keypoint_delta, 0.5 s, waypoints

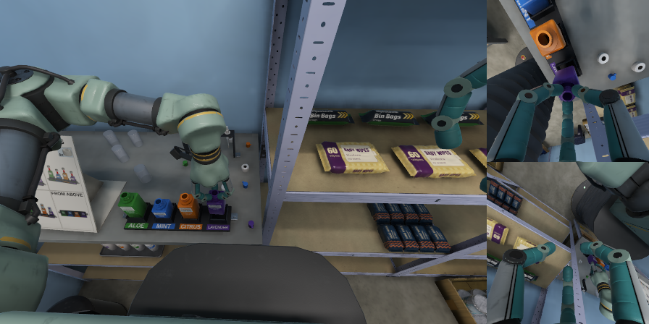R 227 129 118, 0 100 0, -100 0 -5, 45, tips 0 -31 147, 26 15 146, -26 15 146. L -77 444 272, -1 100 0, -9 0 100, 17, tips 0 16 146, 14 -8 146, -14 -9 146. Base. Camera 1444, 0 76 65, 100 0 0

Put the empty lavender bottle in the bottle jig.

R500500499504500500495500500t500500500i500500500m500500500 L500517498502500486499501516t500490495i486507493m513508493 B500500500
